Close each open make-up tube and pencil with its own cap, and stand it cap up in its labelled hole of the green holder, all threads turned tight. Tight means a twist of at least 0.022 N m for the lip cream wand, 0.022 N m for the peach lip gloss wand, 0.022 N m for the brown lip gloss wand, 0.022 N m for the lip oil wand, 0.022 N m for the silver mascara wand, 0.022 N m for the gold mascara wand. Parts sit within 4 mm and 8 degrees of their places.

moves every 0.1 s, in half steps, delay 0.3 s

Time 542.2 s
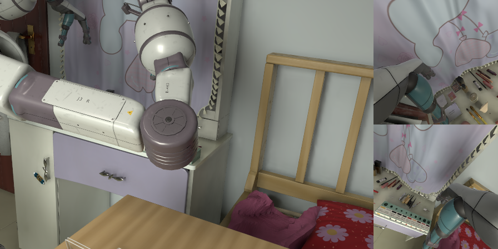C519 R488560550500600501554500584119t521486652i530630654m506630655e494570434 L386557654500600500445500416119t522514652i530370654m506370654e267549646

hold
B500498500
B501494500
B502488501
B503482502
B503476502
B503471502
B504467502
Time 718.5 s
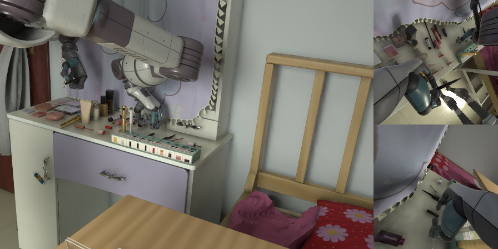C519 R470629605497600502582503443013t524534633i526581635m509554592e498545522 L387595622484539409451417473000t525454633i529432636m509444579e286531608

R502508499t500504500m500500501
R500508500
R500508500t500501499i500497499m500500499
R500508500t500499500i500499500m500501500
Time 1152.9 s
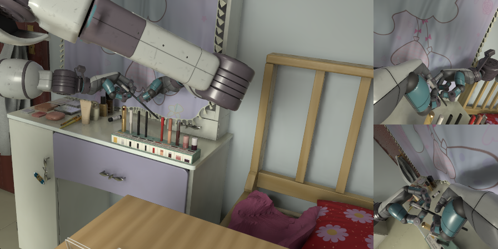C519 R460600598424561478491524597000t524543634i527571635m509556579e524548473 L455596599587547487469532410000t524455633i528433635m509444579e286578581

R522484499m500499506 L502498499499500503500
R527482486500500496500 L508494494499500507500
R531480467500502491500 L516490486500500515500
R539476441499506487500e530458434 L532482473503498531500e551460556
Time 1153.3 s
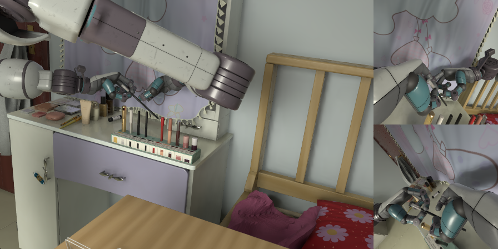C519 R461599599424561478491524597008t524538634i526578635m509555588e524548473 L455596599587547487469532411000t524455633i528433635m509444579e286578581

R548474422499508483500e534448415 L547472457504498549500e587456568
R553470408500510480500e532442400 L561466445505498561500e630466565
R556470405500510480500e528444396 L565466439505498570500e665466562
R556470405498510481500e521444394 L567468435506498572500e695456556
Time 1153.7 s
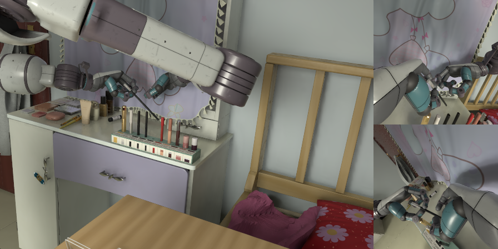C519 R468595593427565479494524597008t524538634i526578635m509554593e528543466 L458595597582556488467529410000t524455633i528433635m509444579e290573587

R555468408497510479500e515444395 L565472439506498572500e708444544
R555468408499510478500e508444396 L555484447506498563500e687448522
R554470406500510480500 L545502458507498550500e648462504
R552470405500510480500 L528520474505498531500
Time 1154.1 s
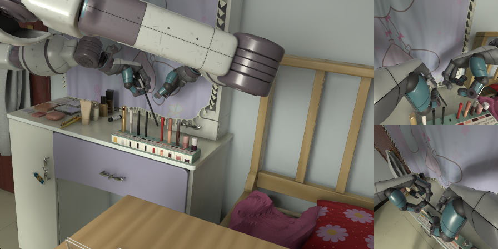C519 R478590577434573484503524597008t524538634i526578635m509554593e534531445 L467591587556582490459517410000t524455633i528433635m509444579e320567599

R551466407500510480500 L514528487503498516500
R548470415501510482500 L503526497
R544474426500510485500 L500518500
R532482444500506489500 L501508502
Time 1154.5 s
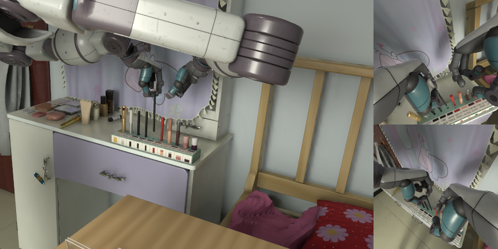C519 R490585558444582488514523596008t524538634i526578635m509554593e535520424 L476590578521598494456504410000t524455633i528433635m509444579e349559602

R521490464499504492500
R511496484
hold
hold
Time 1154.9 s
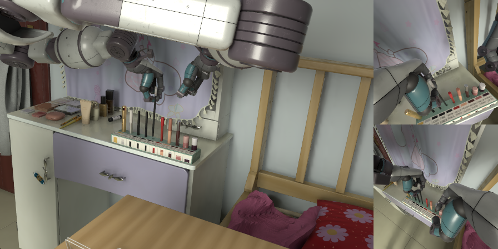C519 R500579541454589493524520595008t524538634i526578635m509554593e531512406 L477595577517598495456503410000t524455633i528433635m509444579e351561600

hold
hold
L500502500
L500504500501500497500
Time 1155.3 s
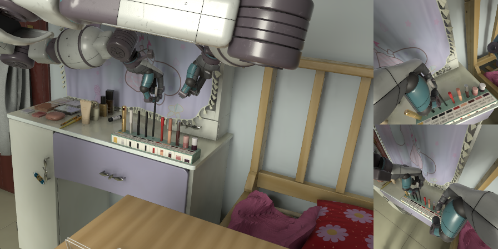C519 R502578539456589493525520595008t524538634i526578635m509554593e531511404 L477595577517598495456503410000t524455633i528433635m509444579e351561600

L500508500
L499510498501500497500
L500512500
L500512500
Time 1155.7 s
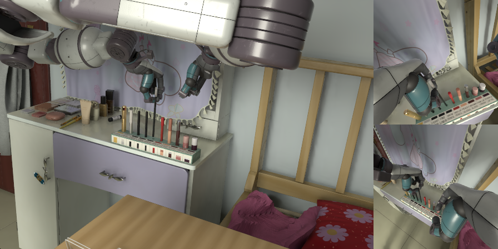C519 R502578539455589493525520595008t524538634i526578635m509554593e531511404 L477595577518598495456503410000t524455633i528433635m509444579e351561600

L500512500
L500512500
L500512500
L500510500
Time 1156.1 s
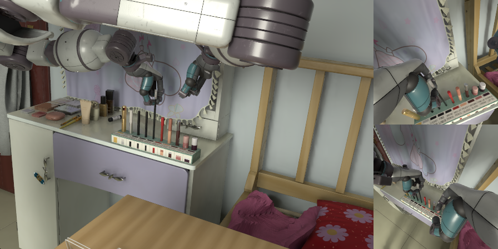C519 R502578539456589493525520595008t524538634i526578635m509554593e531511404 L477598577518598496456504410000t524455633i528433635m509444579e350562600

L500510500e499498503
L500510500
L500512500
L500510500
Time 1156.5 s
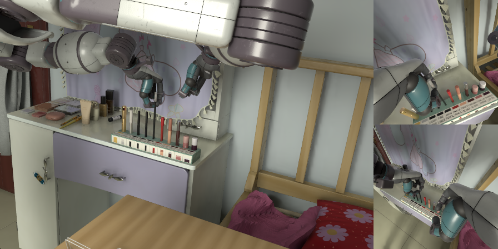C519 R502578539456589493525520595008t524538634i526578635m509554593e531511404 L477600577518598496456504410000t524455633i528433635m509444579e349563599

L500510500
L500510500
L500512500
L500508500
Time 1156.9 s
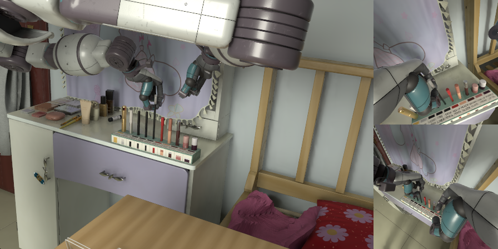C519 R502578539455589493525520595008t524538634i526578635m509554593e531511404 L477602577518598496457504410000t524455633i528433635m509444579e349564599

L500506500
L500504500
L499504498
hold
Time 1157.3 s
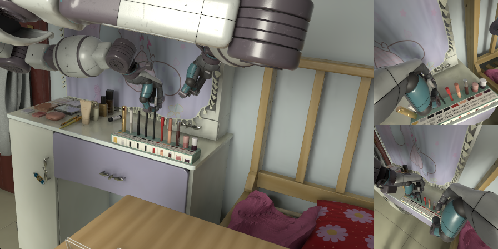C519 R502578539455589493525520595008t524538634i526578635m509554593e531511404 L477604577518598496456504410000t524455633i528433635m509444579e349565599

L500502500
L500500500
hold
L500500500
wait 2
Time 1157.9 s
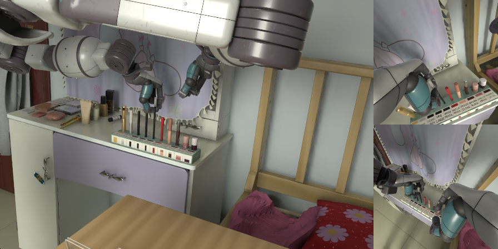C519 R502578539455589493525520595008t524538634i526578635m509554593e531511404 L477604577518598496457504410000t524455632i528433635m509444579e349565598

hold
Lt501495498i501505497
Lt500499500i500501500
Lt500501500i500499500
hold
Lt500501500i500499500
Lt500501500i500499500
Lt500504500i499496500
Lt501508500i499489499m500501506
Li499491499m500502509
Lt500503500i499495500m500502509
Lt500499501m500500507
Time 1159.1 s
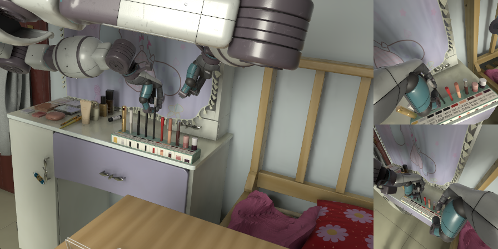C519 R502578539455589493525520595008t524538634i526578635m509554593e531511404 L477604577518598496457504410000t524458633i527430635m509444579e349565598

Lm500499505
Lt500498500
hold
Lm500500501
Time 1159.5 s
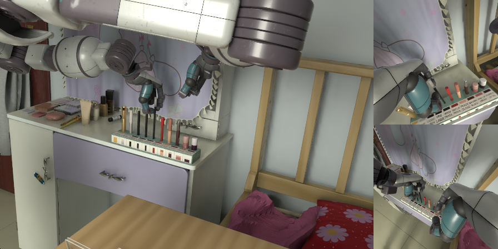C519 R502578539455589493525520595008t524538634i526578635m509554593e531511404 L477604577518598496457504410009t524464633i526422635m509446588e349565598

hold
hold
L500492500502500504500
L502482499506500508500
L503468497509500516500
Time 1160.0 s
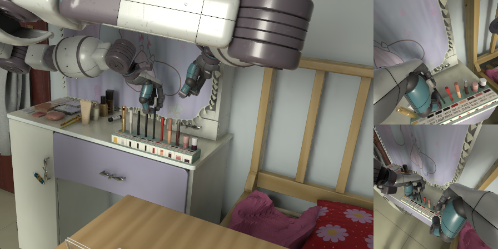C519 R502578539455589493525520595008t524538634i526578635m509554593e531511404 L477604577518598496457504410007t524461633i526422635m509445592e349565598

L505462496514500522500
L505464496513500520500
L503476497509500516500
L500488500
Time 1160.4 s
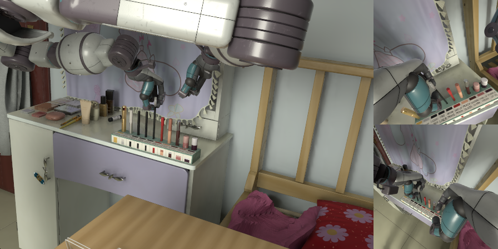C519 R501578539456589493525520595008t524538634i526578635m509554593e531511404 L477600577511599500456505410007t524461633i526422635m509446593e352563599

hold
hold
hold
L500500500
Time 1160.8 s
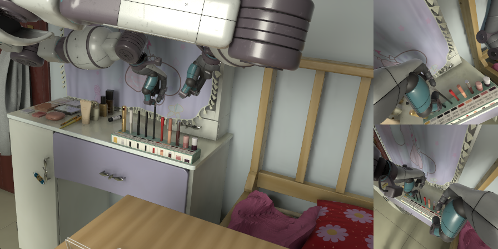C519 R502578539455589493525520595008t524538634i526578635m509554593e531511404 L477596577503600505456506410007t524461633i526422635m509446593e360558599

Lt500497500i500503500
Lt500496500i501505500
Lt500496500
Lt500497500i501505500
Lt500497500i500505500
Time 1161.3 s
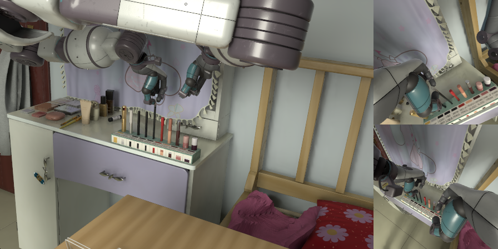C519 R502578539455589493525520595008t524538634i526578635m509554593e531511404 L477596577503600505456506411007t524461633i526422635m509446593e360558599

Lt500497500i500505500
L500502500t500501500i500500499
L500508500t501493496i501506496m500500498
L500514500t502485492i503513492m500501496
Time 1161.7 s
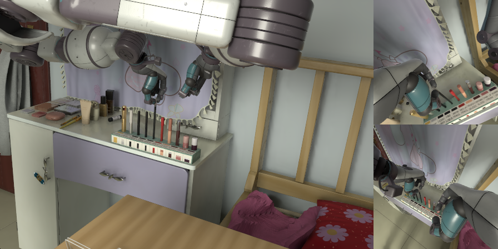C519 R502578539456589493525520595008t524538634i526578635m509554593e531511404 L477596577503600505456506411000t524457633i527429635m509445593e360558599

L500516500t503480489i504518489
L500518500m500500496
Li503519490m500500496
L501518502m500500496
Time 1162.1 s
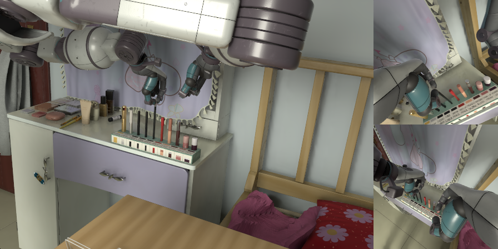C519 R502578539456589493525520595008t524538634i526578635m509554593e531511404 L477597577503600505456506411000t524455632i528431634m509446591e360558599

Lm500500496
L498520501
L498522501m500500496
hold
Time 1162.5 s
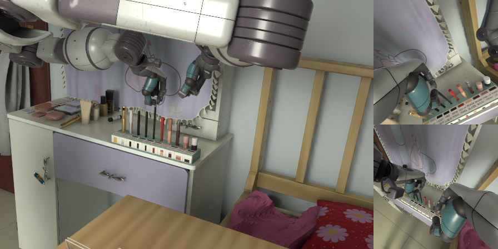C519 R501578539456589493525520595008t524538634i526578635m509554593e531511404 L477597577503600505456506411000t524455632i527431634m509446586e360559599

Lm500499497
L500516500
L500512500
L500516500i504518489m500499499
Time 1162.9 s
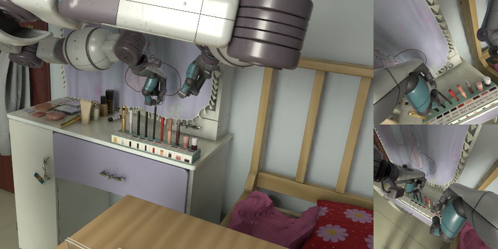C519 R501578539456589493525520595008t524538634i526578635m509554593e531511404 L477597577503600505456506411000t524454631i527431634m509446581e360559599

L498518501
hold
hold
L501518502
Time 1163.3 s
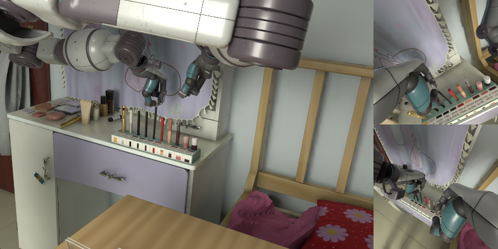C519 R501578539456589493525520595008t524538634i526578635m509554593e531511404 L477598577503600505456506411000t523454631i527431634m509445580e360559599

hold
hold
L501504502t503486493i503514492
L500504500t501495498i501505498
L500506500t500501500i500499500
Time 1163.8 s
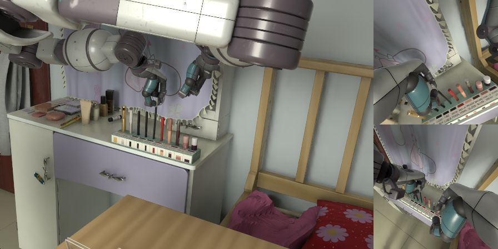C519 R501578539456589493525520595008t524538634i526578635m509554593e531511404 L477598577503600505456506411000t523454631i527431634m509444579e360560599

hold
Lt500501500i500499500
Li500499500
Lt500503500i499497500
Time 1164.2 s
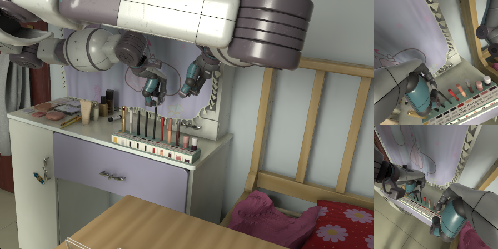C519 R502578539456589493525520595008t524538634i526578635m509554593e531511404 L477598577503600505456506411000t523455632i527431634m509444579e360560599

Lt500505500i499496500
Li499496500
Lt501502501i500496501m500501505
Li500497501m500500507
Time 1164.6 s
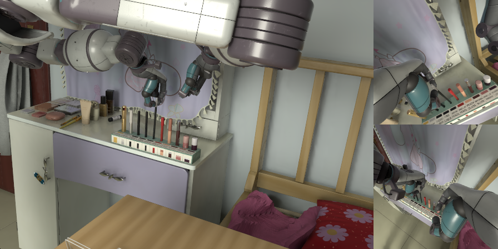C519 R502578539456589493525520595008t524538634i526578635m509554593e531511404 L477598577503600505456506411000t523456631i527429634m509444579e360560599

Lt501501502i500497501m500500507
L498496501t500504501i499495500m500500507
L496486500t500508502i498492500m500501506
L483468501t500510501i498490500m500501505
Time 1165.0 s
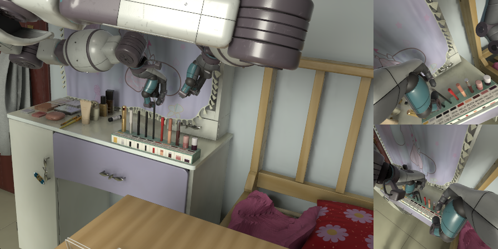C519 R502578539456589493525520595008t524538634i526578635m509554593e531511404 L477599577503600505456506411006t523461632i527424635m509445582e360560599

L467454499t501511500i499489500
L442444502t500510501i499491501m500500502e462476523
L422442502t500506501e445474529
L409444503i499498501e433476527
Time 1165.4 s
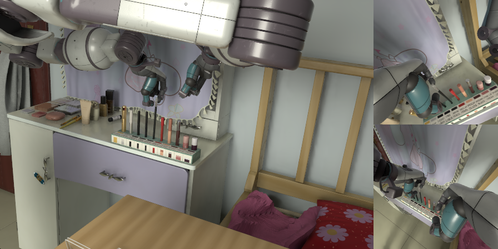C519 R502578539455589493525520595008t524538634i526578635m509554593e531511404 L476596577503600505456506411017t524468634i525415635m509446591e359559599

L404450501e429480523
L403450504e426480522
L403450504e426478520
L409454501e430472520
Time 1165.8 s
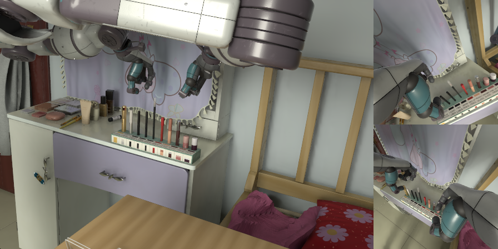C519 R502578539455589493525520595008t524538634i526578635m509554593e531511404 L462584577503600505456506411030t524477635i524407636m509446593e349555604

L418456502e435446527
L437468502e450438526
L460478503e466446522
L480492500e485472511
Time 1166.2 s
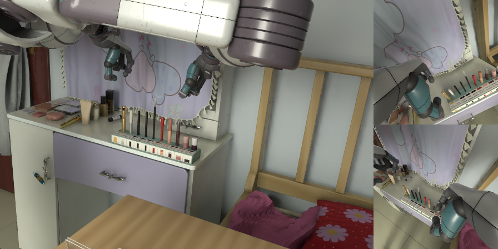C519 R502578539455589493525520595008t524538634i526578635m509554593e531511404 L443574577504600506456507411030t524477635i524407636m509446593e334550608

Le495488504
L500500500
hold
hold
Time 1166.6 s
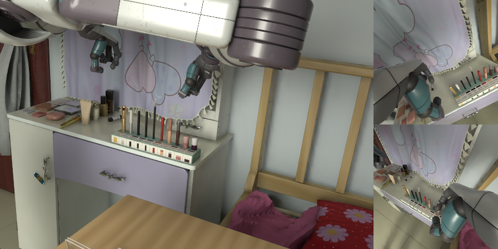C519 R501578539455589493525520595008t524538634i526578635m509554593e531511404 L433569578503600506456506411030t524477635i524407636m509446593e326541612

hold
hold
hold
hold
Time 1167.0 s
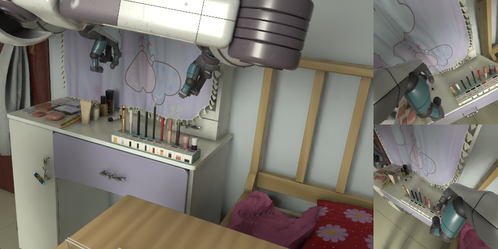C519 R502578539455589493525520595008t524538634i526578635m509554593e531511404 L433569577503600505456506411030t524477635i524407636m509446593e326540612

hold
hold
hold
hold
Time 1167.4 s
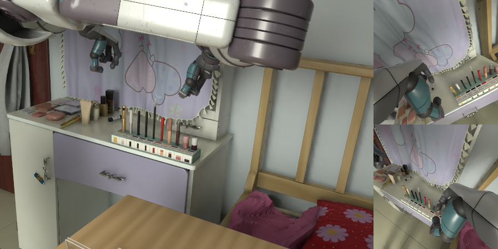C519 R502578539455589493525520595008t524538634i526578635m509554593e531511404 L433569577503600505456506410030t524477635i524407636m509446593e326540612

hold
hold
hold
hold
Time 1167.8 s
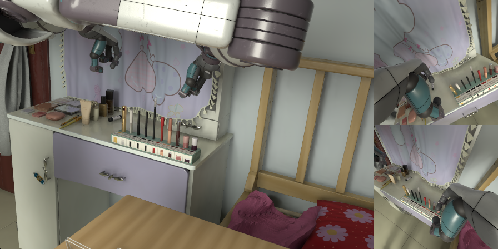C519 R502578539455589493525520595008t524538634i526578635m509554593e531511404 L433569577503600505456506410030t524477635i524407636m509446593e326540612

done
